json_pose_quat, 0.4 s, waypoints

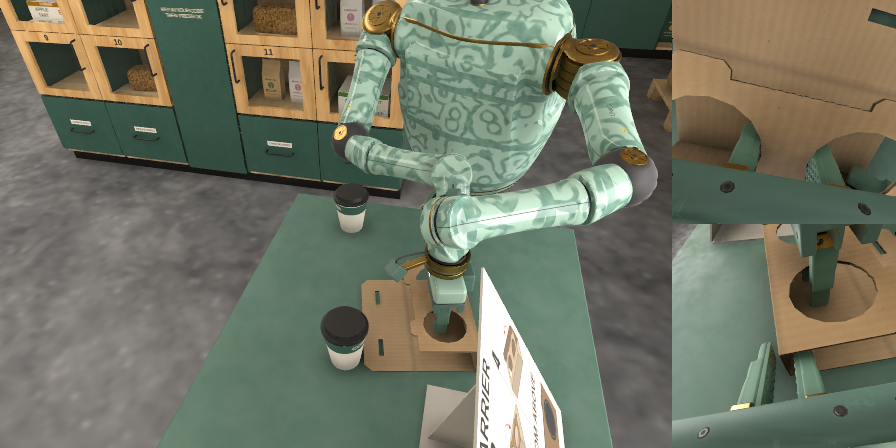R 510 220 21, 65 50 -57, 63 -78 4, 18. L 608 237 15, 0 1 -100, -77 -63 0, 34. Base. Camera 1121 464 666, -58 -51 -63, -64 77 -3
{"right": {"position": [0.510, 0.220, 0.021], "rotation": [0.138, -0.832, -0.303, -0.444], "gripper": 0.018}, "left": {"position": [0.608, 0.237, 0.015], "rotation": [0.003, -0.904, 0.427, 0.002], "gripper": 0.034}, "base": [0.000, 0.000, 0.000]}

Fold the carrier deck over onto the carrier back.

{"right": {"position": [0.494, 0.205, 0.024], "rotation": [0.142, -0.834, -0.301, -0.440]}, "left": {"position": [0.608, 0.237, 0.010], "rotation": [0.002, -0.904, 0.427, -0.001], "gripper": 0.020}}
